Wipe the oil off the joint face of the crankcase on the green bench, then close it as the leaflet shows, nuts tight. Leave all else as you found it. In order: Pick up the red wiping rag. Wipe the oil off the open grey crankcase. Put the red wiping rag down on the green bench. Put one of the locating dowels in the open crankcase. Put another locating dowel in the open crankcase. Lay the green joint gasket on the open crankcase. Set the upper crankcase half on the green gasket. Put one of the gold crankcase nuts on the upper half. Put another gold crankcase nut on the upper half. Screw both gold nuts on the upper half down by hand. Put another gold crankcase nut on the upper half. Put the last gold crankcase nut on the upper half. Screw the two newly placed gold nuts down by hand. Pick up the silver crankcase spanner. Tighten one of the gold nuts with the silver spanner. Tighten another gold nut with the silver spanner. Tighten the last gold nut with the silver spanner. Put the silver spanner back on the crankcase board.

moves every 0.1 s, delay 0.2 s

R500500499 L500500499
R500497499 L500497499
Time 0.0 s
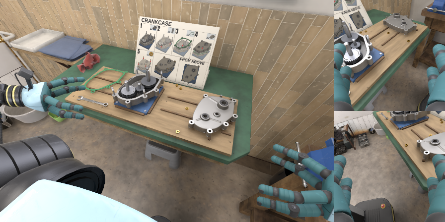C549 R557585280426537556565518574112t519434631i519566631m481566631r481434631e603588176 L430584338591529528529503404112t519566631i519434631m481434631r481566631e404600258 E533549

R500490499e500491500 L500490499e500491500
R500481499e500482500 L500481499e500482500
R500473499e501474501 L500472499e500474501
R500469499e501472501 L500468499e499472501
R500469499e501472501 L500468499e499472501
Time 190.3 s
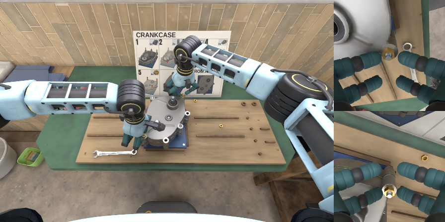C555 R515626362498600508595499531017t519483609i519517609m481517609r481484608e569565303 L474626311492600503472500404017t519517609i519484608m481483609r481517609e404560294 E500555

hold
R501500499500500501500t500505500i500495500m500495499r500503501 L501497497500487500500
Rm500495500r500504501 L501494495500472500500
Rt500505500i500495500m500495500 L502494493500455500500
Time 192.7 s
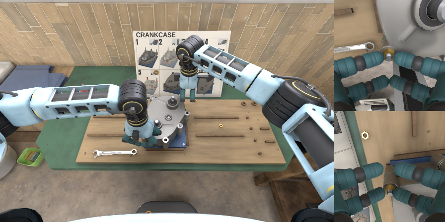C555 R521625357508600500499500400016t519483609i519516609m481515608r481485609e570568302 L477625305497600492595500469007t519511608i519487608m481493609r481507609e404565294 E500555

R495498508500433500500t500501500 L493500508500567500500
R493499507500432500500 L495500509500567500500t500496498m500504498r500496498
R491499506500432500500 L497500510500566500500
R490500504501432500500 L499500509500559500500
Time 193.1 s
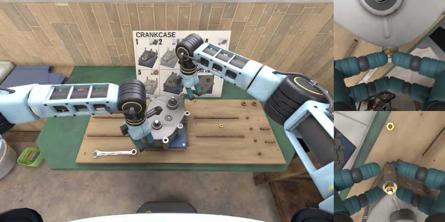C555 R520624361506600505567500426018t519483609i519517609m481516609r481483609e569565302 L474625308493600496543500410002t519509608i519491607m481495607r481504607e404562294 E500555

R490500502501434500500 L500500507500548500500t500497499i500503498m500503498r500497498
R491502500501442501500 L500500504500530500500t500499500i500501500m500501499r500499499
R493505499501452500500t500505500i500495500m500495500r500505500 L500500502500515500500t500501500i500499500m500499499r500500499
R496505498500470500500 Lt500503500i500497500m500498499r500502499
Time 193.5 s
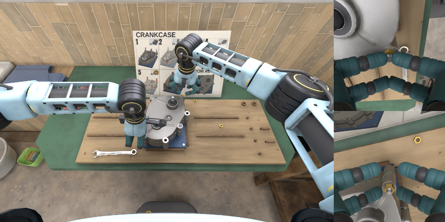C555 R516624362500600508600500505018t519483609i519517609m481516609r481483609e569564303 L474625311492600502475500403003t519510608i519490608m481494608r481506608e404560295 E500555

Rt500505500i500495500r500505500 Lt500506500i500495500m500496499r500504499
R500501499t500505500i500495500m500495500r500505500 Lt500505501i500495501m500493500r500508500
R501501499500502500500t500505500i500495500m500495500r500505500 Lm500492501r500508501
R503501500500512500500t500505500i500495500m500500501r500500501 Lt500502501r500507501
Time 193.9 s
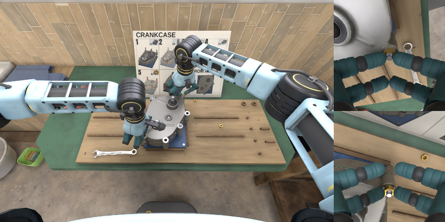C555 R515625362498600508595500531008t519488609i519513609m481512609r481487609e569564303 L474625312492600502470500405010t519513608i519487607m481491608r481509608e404560295 E500555

R505501499500524500500t500505500i500495500m500501500r500499500 Li500498502
R507503500500538500500i500495500 Li500499501
R508501499501548501500t500501499i500498499m500497499r500503499 Li500499501
R509502498501554500500t500503497i500495496m500493497r500507498 Li500499501
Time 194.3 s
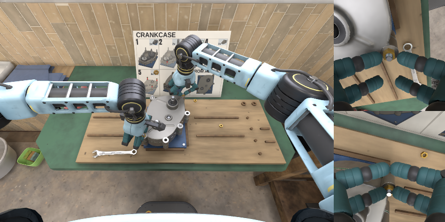C555 R516625362499600508599500515000t519494610i519508610m481512609r481488608e569564303 L474625312492600502471500404015t519516609i519484608m481484609r481516609e404560295 E500555

R510501496501555500500i500497497r500506498
R508502495500550500500i500495496
R506503494500541500500
R502503495500526500500t500500498i500498497m500497499r500502499
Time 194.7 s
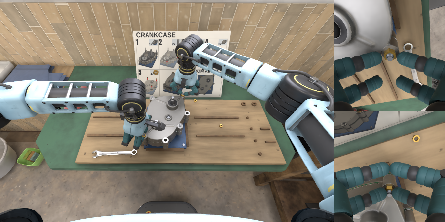C555 R519625362503600508589501455000t519493610i519509610m481511608r481489608e570565302 L474625312492600502471500404016t519516609i519484608m481484609r481517609e404560294 E500555

Rt500495499i500504499m500503501r500497501
R499503497500504499500t500491499i500508499m500506501r500494501
Rt500491501m500507502r500493502
R499502498r500494502
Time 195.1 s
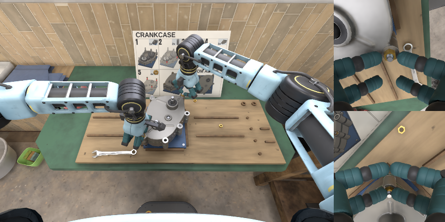C555 R520625361505600506572501431003t519491608i519509609m481510607r481489607e570565302 L474625312492600502471500404016t519516609i519484608m481484609r481517609e404560295 E500555

Rr500497501
Rt500499500
Li500499501
hold
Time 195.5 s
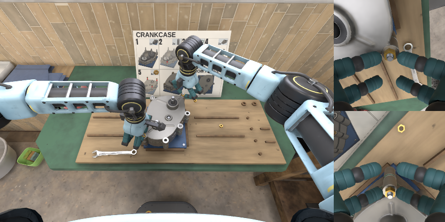C555 R520626361506600506572500431017t519483609i519516609m481517609r481483609e570566302 L474625312492600502471500404016t519516609i519484609m481484609r481517609e404560294 E500555

hold
R500494499t500499500i500502500m500501500r500499500 L500494499t500502500i500498501m500498500r500501500
R500486499 L500486499t500501500i500499501m500499500r500500501
R500473498 L500477499500499500500
R501464498 L500472499500497500500i500501500
R503465499500499500500 L499476500500491500500e499487501
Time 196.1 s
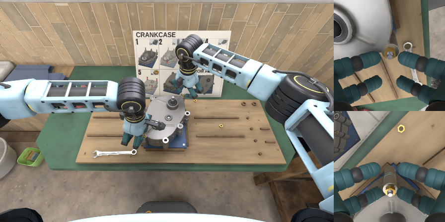C555 R520623361506600506572500430019t519482609i519518609m481518609r481482609e570564302 L474623311492600502471500404019t519517609i519482609m481483609r481517609e404559294 E500555

R507475500499498501500e502494501 L496484503500483501500r500500499
R515495502497494502500 L493492506500472501500
R523515504496491503500 L490496508500463501500
R527532505496490503500 L488496509500452500500
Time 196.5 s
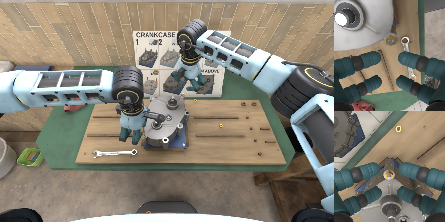C555 R521613361505600506573501432020t519482609i519518609m481518609r481482609e572561303 L473615312492600501483500401018t519517609i519483609m481483609r481517609e403555295 E500555

R526541505496490503500 L486496510500445500500
R519545503497493503500 L485495511500440500500
R511546501499495502500 L483495512500438501500
R505544500500498501500 L483496512500437501500
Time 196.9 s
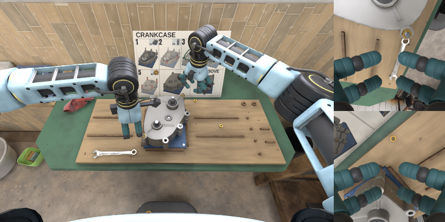C555 R529623363501600501580500440020t519482609i519518609m481518609r481482609e575566301 L469614316493600496539499408018t519517609i519483609m481483609r481517609e400556292 E500555

R502541499 L483496512501437501500
R501534499 L484496512501437501500
R500524499 L483495512501437500500e488498490
R500513498 L484495512500437500500e488497490
